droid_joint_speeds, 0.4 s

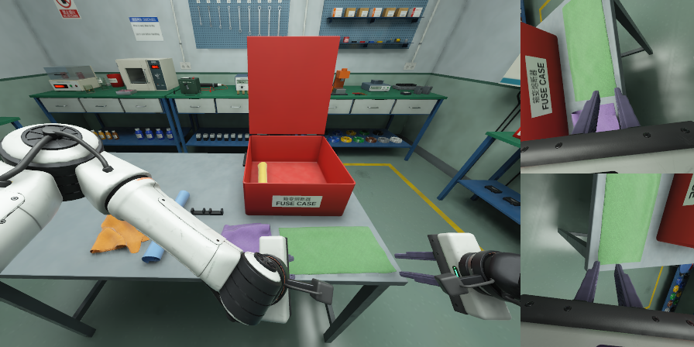R joints 105 101 -121 140 -127 60 -41, 378 -370 866, 50 0 -86, 86 -1 50, 30. L joints 98 8 -113 125 -135 67 36, 373 -73 863, 47 -33 -82, -87 0 -50, 30. Torso joints 332. Base. Head 0 36. Camera 157 0 1317, 81 0 -59, 0 -100 0

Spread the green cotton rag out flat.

[0.13, -0.08, 0.26, 0.01, 0.42, 0.30, -0.20, 0.71, 0.23, 0.20, 0.14, 0.12, 0.39, -0.09, -0.20, 0.77, 0.002, 0.000, 0.000, 0.000, 0.00, 0.00]
